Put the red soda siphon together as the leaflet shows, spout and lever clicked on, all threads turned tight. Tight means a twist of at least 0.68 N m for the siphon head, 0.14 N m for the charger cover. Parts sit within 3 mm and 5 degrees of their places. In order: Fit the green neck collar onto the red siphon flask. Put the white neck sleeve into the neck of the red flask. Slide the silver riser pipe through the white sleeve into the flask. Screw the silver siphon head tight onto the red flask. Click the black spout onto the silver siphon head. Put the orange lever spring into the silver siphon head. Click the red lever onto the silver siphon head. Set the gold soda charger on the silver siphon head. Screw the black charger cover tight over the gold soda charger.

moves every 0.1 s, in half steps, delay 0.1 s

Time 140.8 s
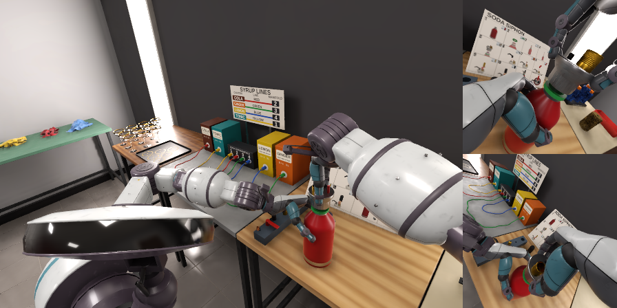C526 R557613407498600502546499589065t520513653i529598655m506599654e592588281 L557648405556550434424500435084t521494653i530391655m506388654e401626471

R501502504500580500500
R502502501498582500500
R504502499498582500500
R504502499498582500500
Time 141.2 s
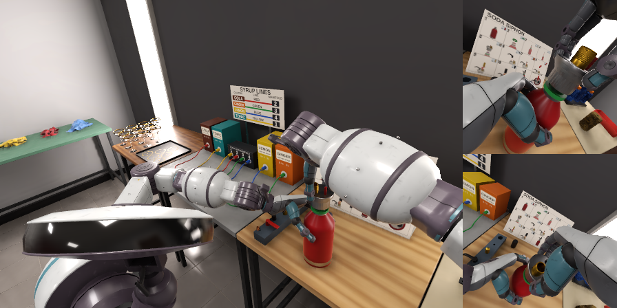C526 R557613407498600503587500550065t520513653i529598655m506599654e588580292 L557648405556550434424500435084t521494653i530391655m506388654e401626471

R502502500498582499500
R502502500496582501500t503531496i500480497m501488498
R500502500496580501500
R502502500496564501500
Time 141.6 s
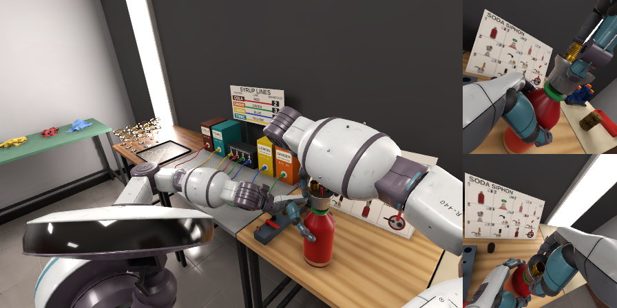C526 R558613407499600503600501496065t520513653i530598655m506599654e582574306 L557648405556550434424500435084t521494653i530391655m506388654e401626471

R500502500496534501500
hold
hold
hold
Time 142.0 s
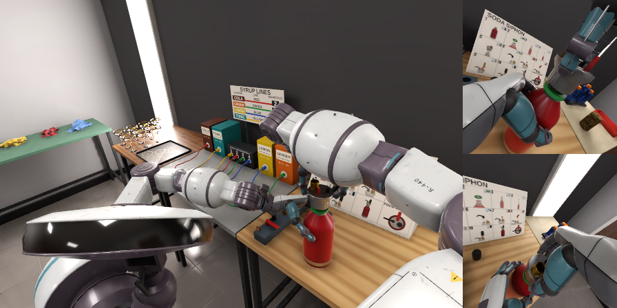C526 R558613407500600502598501481065t520513653i531598655m506599654e579569309 L557648405556550434424500435084t521494653i530391655m506388654e401626471

R500500500500500500500
Rt503532495
hold
hold
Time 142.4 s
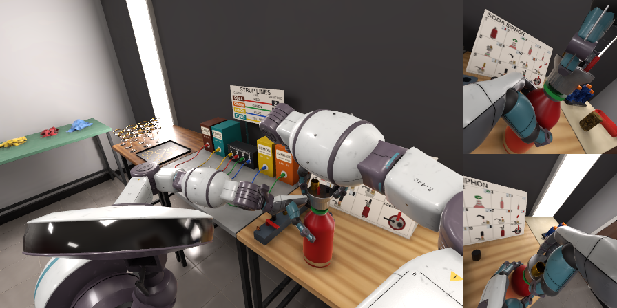C526 R558613407500600502598500481065t521513653i531598655m506599654e579569309 L557648405556550434424500435084t521494653i530391655m506388655e401626471

R500500500500500500500
hold
hold
hold
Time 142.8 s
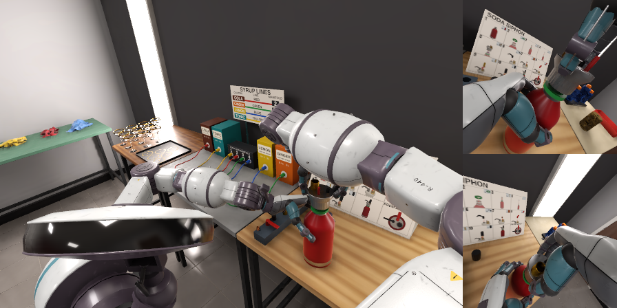C526 R558613407500600502598500481065t521513653i530598655m506599654e579569309 L557648405556550434424500435084t521494653i530391655m506388655e401626471

Rt504530496i499481497m500489498
R500502498500500502500t502515499i499491499m500495499
Rt499500500i500500501m501500500e498488490
R500502498500500502500t499500500i500501500m500501500e493480489
R500502498t499500500e491478490 L500500500
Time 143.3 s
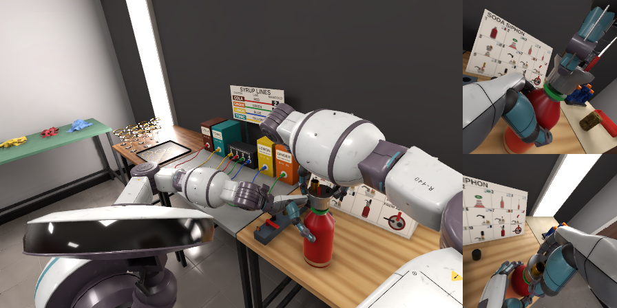C526 R558613407500600502598501482069t521511653i531600655m507601654e578567308 L557648405556550434424500435084t521494653i530391655m506388655e401626471

R500502498500498502500t499500500i500500499m500501500e493482489
R500500500500490500500t499499500i500501500m500501500e496482484
R498500500500454500500t500495500i500505500m500506500e519508460
R498500500502412500500i499508500m500506500
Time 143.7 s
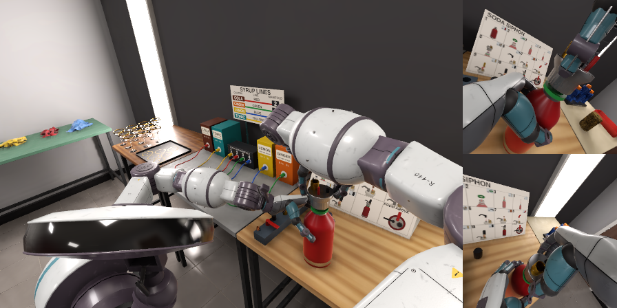C526 R557613407499600502600501494073t521509654i531602655m506603654e578564304 L556648405557550434424500435084t521494653i530391655m506388655e401626471

R500502498502388500500t500498500i499505500m500504500
R499498496504384499500t500502500e551560401
R496498499504388499500
R496496499504392499500
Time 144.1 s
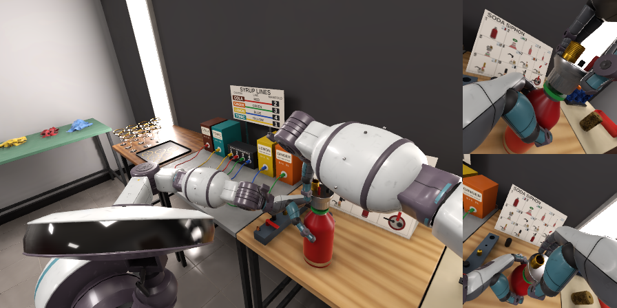C526 R557613407500600501575500566078t521508654i530607655m506607654e588576286 L557648405557550434424500435084t521494653i530391655m505388655e401626471

R498500499504396499500e535576435
R501500498504400501500
R500498498504402501500e523568469
R501500498502406501500
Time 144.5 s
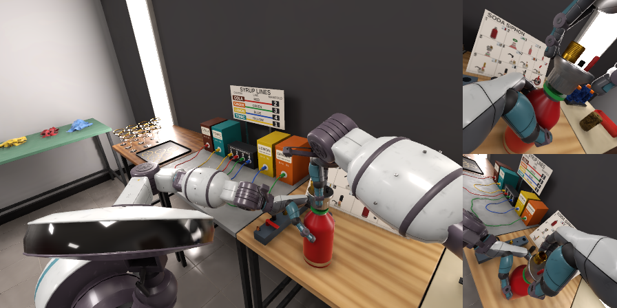C526 R556613406501600501514499599078t521508654i530607655m506607654e593590277 L557648405557550434424500435084t521494653i530391655m505388654e401626471

R502498500502406501500
R502500500500406502500e511562534
R502500500500404502500
R501500498500400500500e498544573 Le502498500
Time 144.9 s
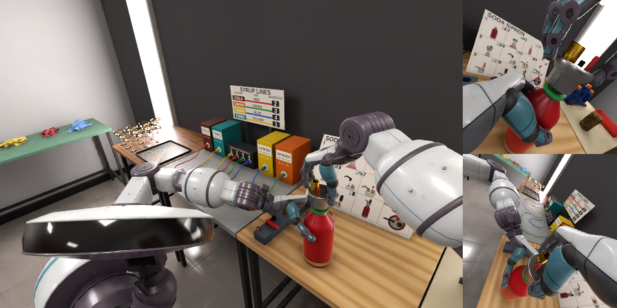C526 R556613406500600502450498587078t521508654i530607655m506607654e595602283 L557648405557550434424500435084t521494653i530391655m505388654e401626471

R502502500500392498500
R502500500500386498500e481522612
R502502500498382499500e471502616
R502500500497382497500e463490616
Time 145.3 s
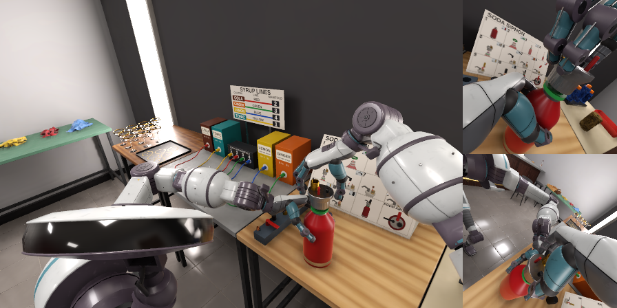C526 R557613405499600504404498526078t521509654i530607655m506607654e593607302 L557648405557550434424500435084t521494653i530391655m505388654e401626471

R500500502497382497500t500501500e456466606
R500498502497408497500e462460580
R500496500497452497500
hold
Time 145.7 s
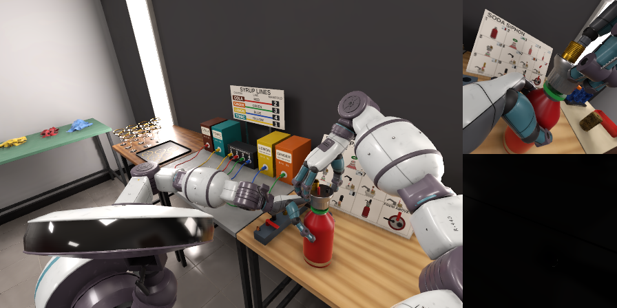C526 R557613405498600503406500466077t521509654i530607655m506607654e587602317 L556649405557550434424500435084t521494653i530391655m506388655e401626471

R502500500498498499500
hold
hold
R500500500
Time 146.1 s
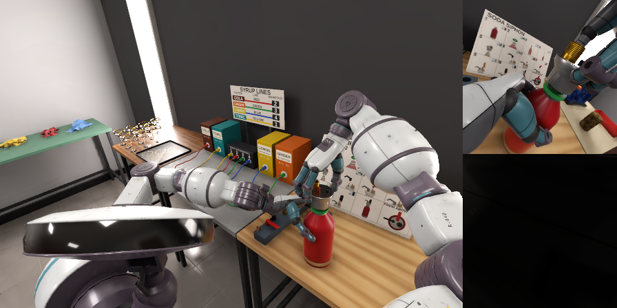C526 R557613405499600502406500465077t521509654i530607655m506607654e586602318 L557649405557550434424500435084t521494653i530391655m505388655e401626471

hold
R501500498
hold
hold
hold
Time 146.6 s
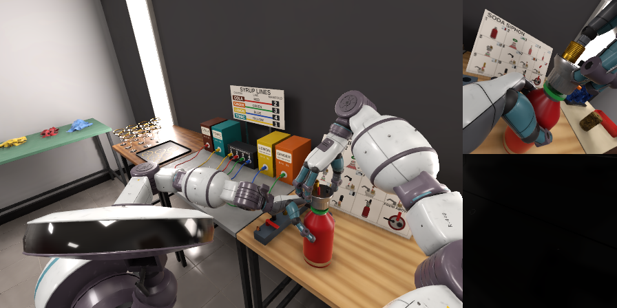C526 R557613405499600502406500465077t521509654i530607655m506607654e587602318 L557648405557550434424500435084t521494653i530391655m505388655e401626471

Rt500502500i500497500m500497500
Rt500504500i500495500m500495500
hold
Rt500499500i500495500m499495500
Ri500495500m499495500
Ri500495500m500495500
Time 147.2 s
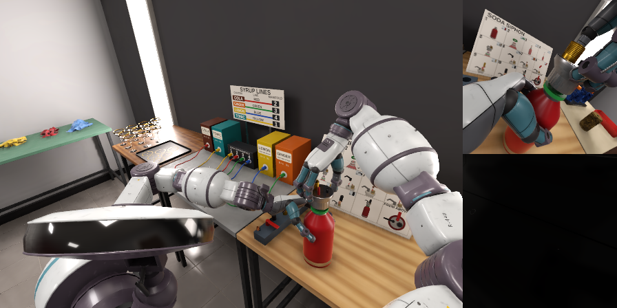C526 R557613405499600502406500465070t521510654i530601655m506601654e587602318 L557648405557550434424500435084t521494653i530391655m505388655e401626471

Ri501500500m501500500
Rt501512500i500495500m500498500
Rt501523498i500488498m500494499
Rt502531496i499481497m500490498
R500500500500522500500
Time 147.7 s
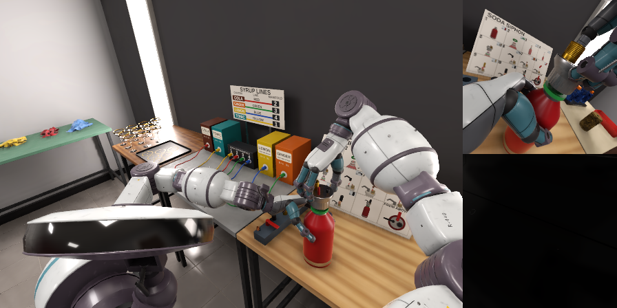C526 R557613405499600502406500465066t521513653i530599655m506600654e587602318 L557649405557550434424500435084t521494653i530391655m505388655e401626471

R498500500500560500500t502531496i499479497m500487498e524498438
R498500499500592502500
R498500499501604504500e534492390
R498500500501592506500
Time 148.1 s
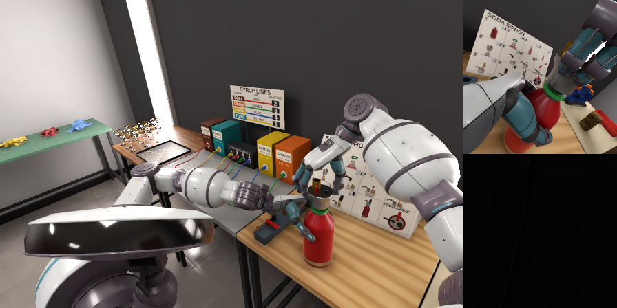C526 R557613405500600501402500518065t521512654i530598655m505599655e592601303 L557649405556550434424500435084t521494653i530391655m506388655e401626471

R498500500501566504500
R498500500503544503500
R499500502503536503500e508494457
R500500500501536504500
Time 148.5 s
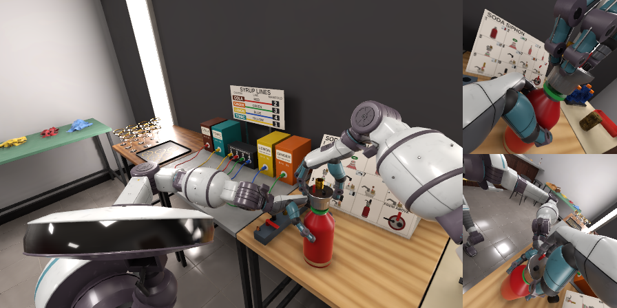C526 R556613406500600502415499553065t521512654i530598655m505599655e594599292 L557648405556550434424500435084t521494653i530391655m506388655e401626471

R500500500500536502500
R498500500500550502500e504482450
R499500502500574502500
R499500502503590503500e496454427
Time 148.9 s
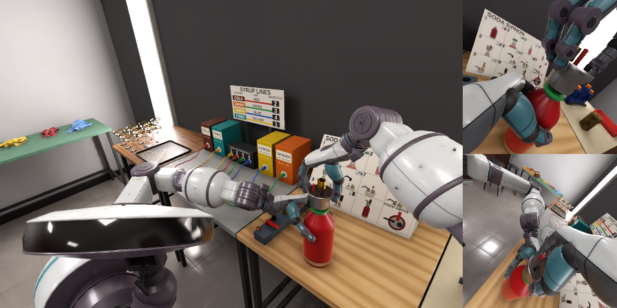C526 R556613406500600500440500580065t521512654i530598655m505599655e594594283 L557649405556550434424500435084t521494653i530391655m506388655e401626471

R499500502503592503500
R499500502503588503500
R501502504502588501500e482438468
R500502502502588501500
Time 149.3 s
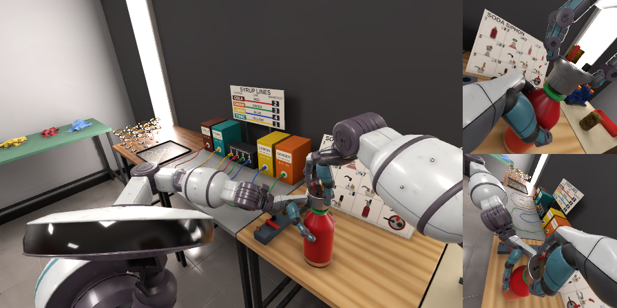C526 R556613407499600501498499600065t520512654i530598655m505599655e591583274 L557649405556550434424500435084t521494653i530391655m506388655e401626471

R500502502500590502500e487466516
R501502504500592502500
R503504505500598500500
R503502503500602500500
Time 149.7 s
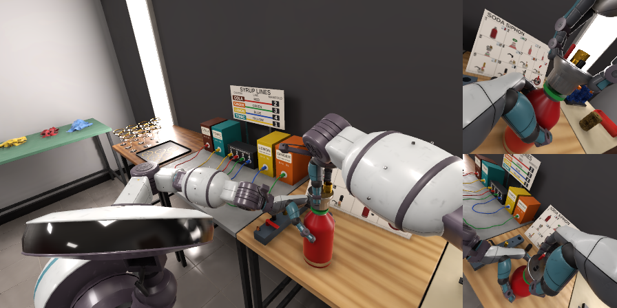C526 R557613407498600502559500581065t520512654i530598655m505599655e588574279 L557649405556550434424500435084t521494653i530391655m506388655e401626471

R502502501498606500500
R504504501498606500500e452438588
R504504501496606501500
R502502500496606501500t504532495e446452596
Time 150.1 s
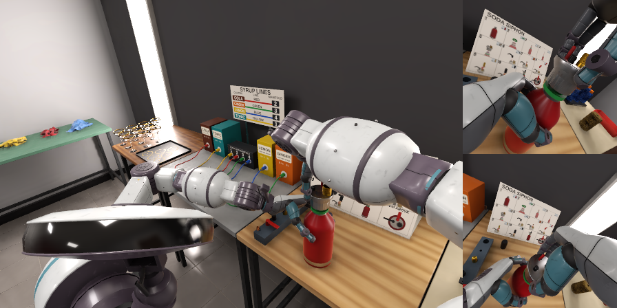C526 R558613407498600504598501521065t520512654i530598655m505598654e580563295 L557648405556550434424500435084t521494653i530391655m506388655e401626471

R502502500496588501500
R500502500496550499500
hold
hold
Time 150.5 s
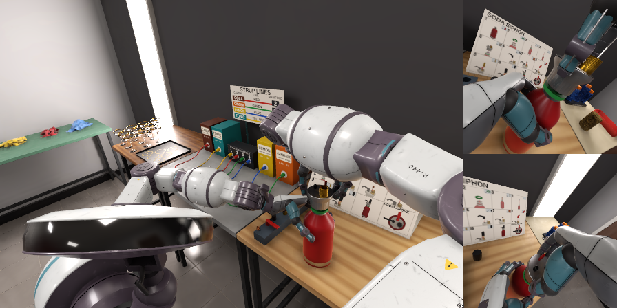C526 R558613407500600502598500481065t521512654i530598655m505598654e574559305 L556648405556550434424500435084t521494653i530391655m506388655e401626471

R500502500
Rt503526497i500484498m501491498
Rt501510499i500494499m500496499
R500502500500498502500t500499500i500501500m500500501
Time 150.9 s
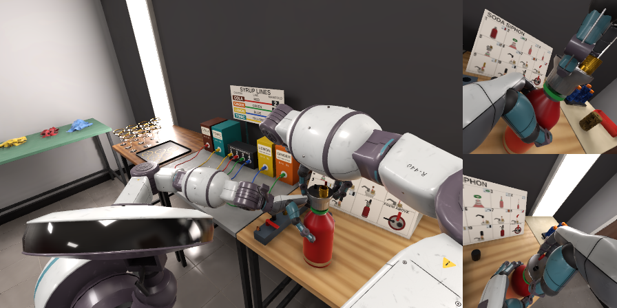C526 R558613407500600502598500481066t521512654i530598655m505599654e574559306 L557648405556550434424500435084t521494653i530391655m506388655e401626471

Rm500501500
Ri500501500
Rt499500500m500501500
R500502500500494500500t500498500i500502500m500502500
R498500500500458500500t500495500i500507500m500507500
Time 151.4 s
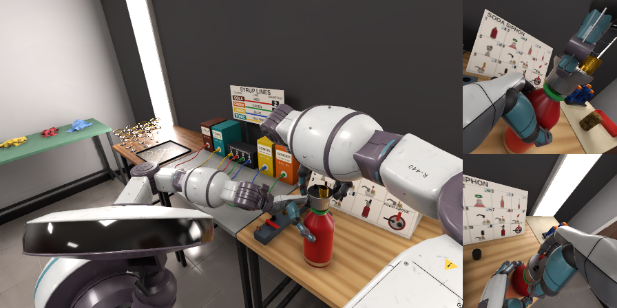C526 R558613407499600502598501482070t521510653i530600655m505601655e574559305 L557648405556550434424500435084t521494653i530391655m506388655e401626471

R496500501502416500500t500496500i500509500m500507500e539526426
R498498499504390499500t500499500i500505500m500504500
R497498497503384497500t500503500i500501500e555558398
R497500497504386499500e552568402
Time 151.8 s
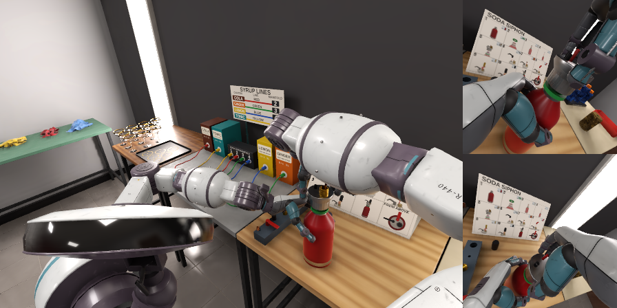C526 R557613407499600501592500539081t521506654i530608655m505607655e583567289 L557648405557550434424500435084t521494653i530391655m505388655e401626471

R498500499504390499500i500499500
R500498498504396499500e541578432
R499500496502402501500
R500500498502406501500e526568471
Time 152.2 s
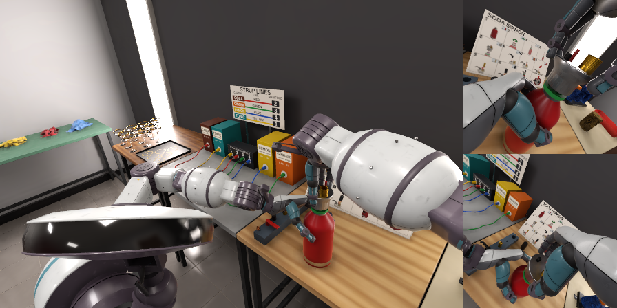C526 R556613407501600501540499591078t521509654i530607655m505607655e590581276 L557648405557550434424500435084t521494653i530391655m505388655e401626471

R500500498502408501500
R501498498502410501500
R501500498502410501500e515562527
R502502500500408502500
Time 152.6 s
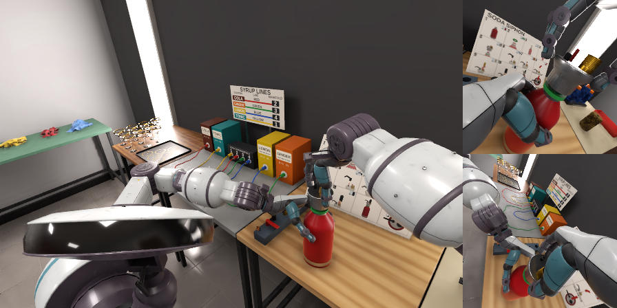C526 R556613406500600502478498597078t521509654i530607655m505607655e594594277 L557648405557550434424500435084t521494653i530391655m505388655e401626471

R502500500500406500500e504550565
R501502498500398500500
R503500497500392498500e489532598
R504502499498386499500
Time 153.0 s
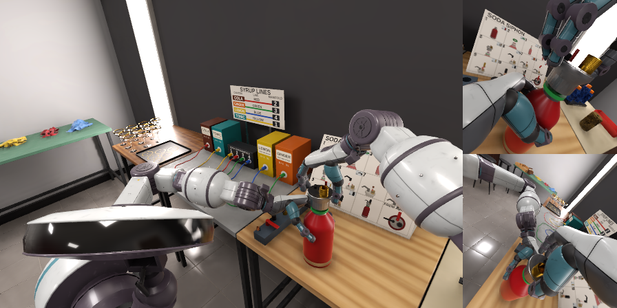C526 R556613405499600503421497561078t521509654i530607655m505607655e594603292 L557648405557550434424500435084t521494653i530391655m505388655e401626471

R502500500497384497500e469506621
R502502501497384497500
R502500501499390496500e459468599
R502502501497428497500
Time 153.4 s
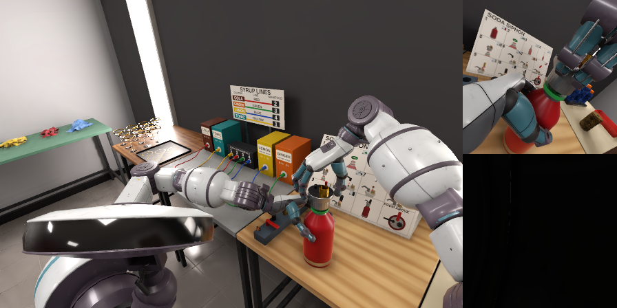C526 R557613405498600504401499486078t521509654i530607655m505607655e588604314 L557648405556550434424500435084t521494653i530391655m505388655e401626471

R500496500497470497500
hold
R502500500498500499500
hold
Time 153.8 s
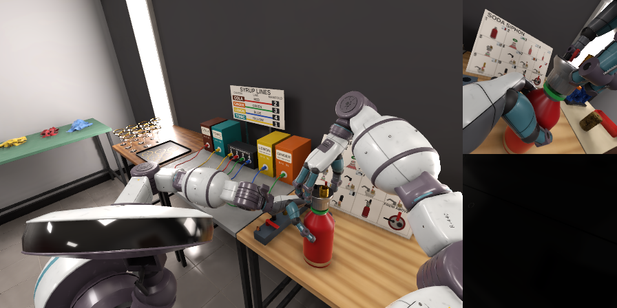C526 R557613405499600503407500464078t521509654i530607655m505607655e587601317 L557649405557550434424500435084t521494653i530391655m506388655e401626471

Rt500502500i500497500m501496500
Rt500503500i500496500m501495500
Rt500504500i500496500m500495500
Ri500495500m500495500
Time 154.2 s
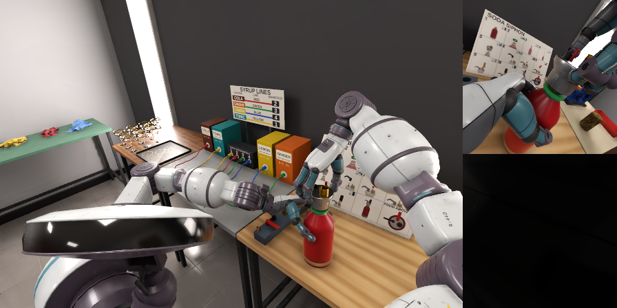C526 R557613405499600502407500464073t521510654i530604655m506603655e587601317 L557649405557550434424500435084t521494653i530391655m506388655e401626471

Rt500498500i500495500m500495500
Ri500495500m500499500
Rt501504500i500498500m500498500
Rt501517499i500491499m500495499
Rt502528497i500484498m500491498
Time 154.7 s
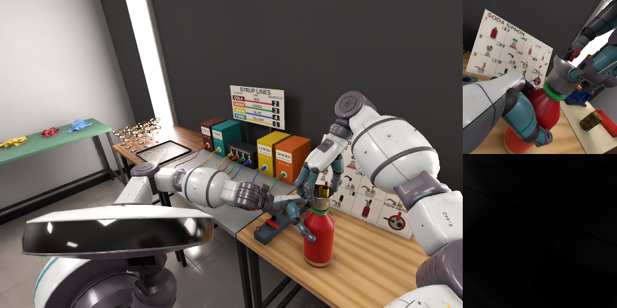C526 R557613405499600502407500464069t521511654i530600655m506600655e587601317 L557649405557550434424500435084t521494653i530391655m506388655e401626471

Rt502530496i500481497m500489497
R500500500500522500500t502531495i499479496m500487497e509492477
R498500499500562500500
R498500499499592502500e535498409
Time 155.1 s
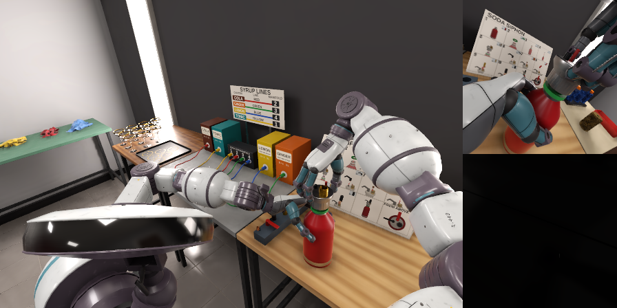C526 R557614405500600502402500482065t521513653i530598654m505599654e588600313 L556648405557550434424500435084t521494653i530391655m506388655e401626471

R500500498501604504500m501488498
R498500500501606504500e529488386
R498500500503606503500
R498500500503606503500e513466387
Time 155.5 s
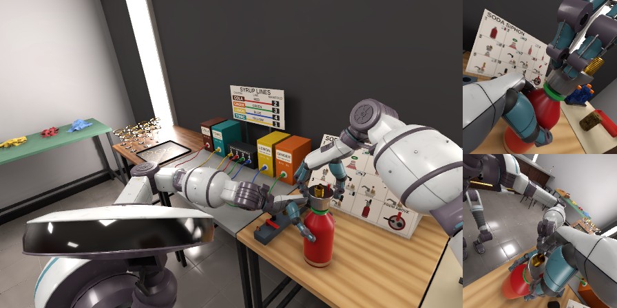C526 R556614406501600500414500552065t520513653i530598654m506599654e593597292 L557649405556550434424500435084t521494653i530391655m506388655e401626471

R500500500503604505500
R498500500503600505500
R499500502503594503500e489444433
R499500502502590501500
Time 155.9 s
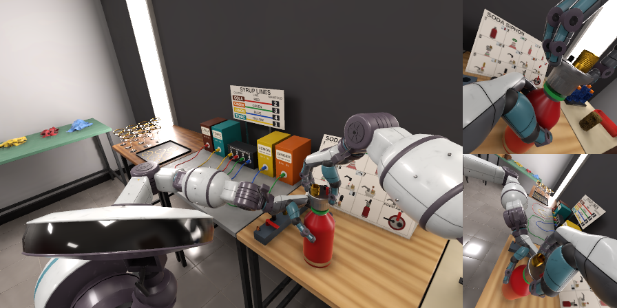C526 R556614406499600501468499595065t520513653i530598654m506599654e593588276 L557648405556550434424500435084t521494653i530391655m506388655e401626471

R499500502502588501500
R500502502502588501500
R500502502502590501500e487470516
R500502502500594502500e500508549
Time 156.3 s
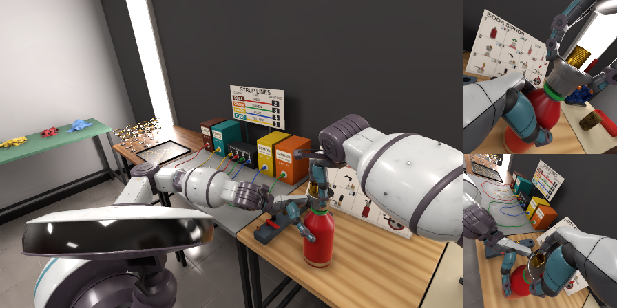C526 R556614406499600501529499596065t520513653i530598654m506599654e589577273 L557648405556550434424500435084t521494653i530391655m506388655e401626471

R503502503500598502500e496504567
R503502503500602500500
R500502502498604500500
R500502500498606500500e456440589
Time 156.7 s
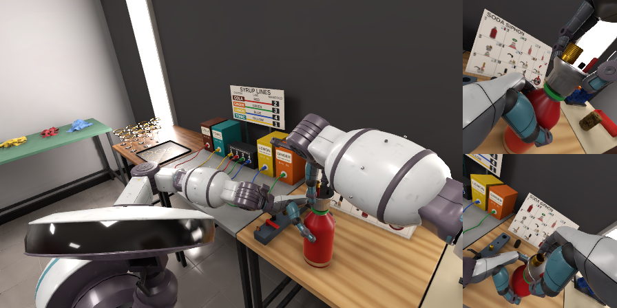C526 R557614407498600503584500555065t520513653i530598654m506599654e586574287 L557648405556550434424500435084t521494653i530391655m506388655e401626471

R502502501496606501500e449440593
R502502500496606501500e442438591
R500502500496588501500
R500502498498550499500
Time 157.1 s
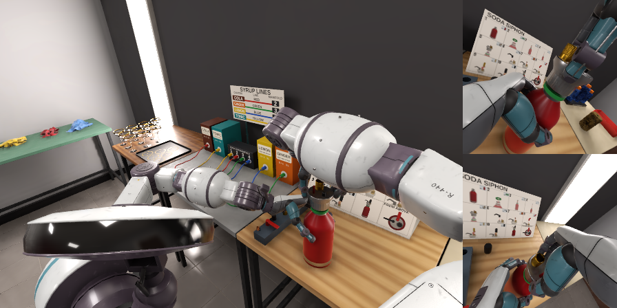C526 R558614407499600503599501488065t521513653i530598654m506599654e577563304 L556649405556550434424500435084t521494653i530391655m506388655e401626471

Rt504532495
hold
hold
Rt502526497i499484498m500491499
